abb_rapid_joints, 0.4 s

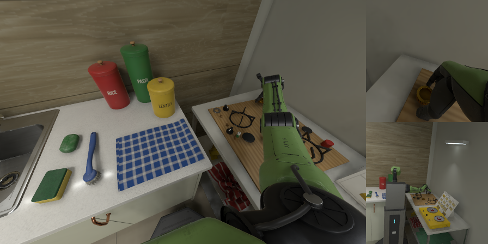R joints 56 46 33 -64 67, 569 -705 882, 31 -2 -95, -6 -100 0, 36, tips 15 12 124, 15 82 126, 6 43 74, -10 40 66. Torso joints 620. Base. Head -18 48. Camera 125 -25 1374, 64 -21 -74, -31 -95 0
MoveAbsJ [55.8,45.8,33.1,-63.8,66.5], vmax, fine, tool0;
g_MoveTo 35.5;
Set_thumb [14.6,11.9,124.4];
Set_index [15.1,81.5,125.7];
Set_middle [6.0,43.4,73.8];
Set_ring [-10.2,40.5,65.7];
Set_torso [620.3];
Set_base [0.0,0.0,0.0];
Set_head [-18.1,48.0];

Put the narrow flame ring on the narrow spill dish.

MoveAbsJ [55.8,45.8,33.0,-63.6,66.5], vmax, fine, tool0;
g_MoveTo 27.2;
Set_thumb [14.6,17.4,124.4];
Set_index [15.0,77.0,125.7];
Set_middle [5.7,43.6,73.3];
Set_ring [-10.2,40.5,65.8];
